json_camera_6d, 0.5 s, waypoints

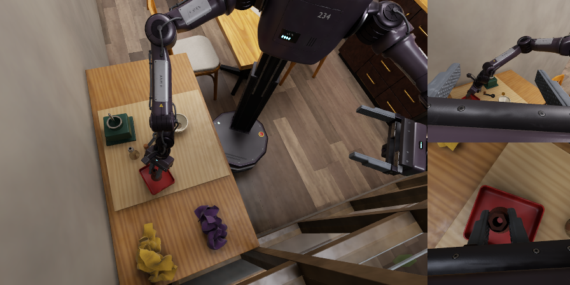R -255 133 924, -36 72 60, -85 -52 12, 25. L 325 -22 474, -93 -34 11, 36 -87 34, 110. Base. Camera 1852, 11 -39 -91
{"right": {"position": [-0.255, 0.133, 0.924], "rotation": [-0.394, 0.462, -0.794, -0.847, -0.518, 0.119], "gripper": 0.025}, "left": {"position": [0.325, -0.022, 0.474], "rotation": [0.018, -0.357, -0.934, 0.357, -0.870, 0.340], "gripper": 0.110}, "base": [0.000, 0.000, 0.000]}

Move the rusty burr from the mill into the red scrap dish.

{"right": {"position": [-0.260, 0.148, 0.959], "rotation": [-0.394, 0.463, -0.794, -0.847, -0.518, 0.118], "gripper": 0.000}, "left": {"position": [0.325, -0.021, 0.474], "rotation": [0.019, -0.358, -0.934, 0.357, -0.870, 0.341], "gripper": 0.110}, "base": [0.000, 0.000, 0.000]}
